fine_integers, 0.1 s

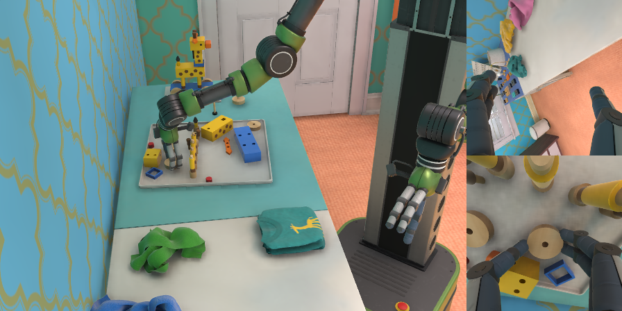R 461 -598 26, 0 0 -100, 47 88 0, 41, tips 0 -29 145, 12 29 146, -12 29 146. L 600 221 247, 75 0 -66, -66 0 -75, 126, tips 0 75 145, 12 -74 147, -12 -74 147. Base. Camera 1478 479 1029, -65 -52 -56, -61 79 -4
46063,-59805,2551,7614,30453,63,4127,0,-2928,14467,1152,2868,14641,-1152,2948,14632,60021,22082,24721,-17191,17217,-7726,12610,0,7519,14543,1151,-7408,14653,-1152,-7408,14653,0,0,0

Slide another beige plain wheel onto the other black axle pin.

45801,-59860,5223,7736,30375,-28,2660,0,-1367,14066,1151,1562,14341,-1151,1644,14332,60001,22088,24735,-17193,17214,-7735,12610,0,7520,14542,1151,-7410,14652,-1152,-7410,14652,-19,-12,0
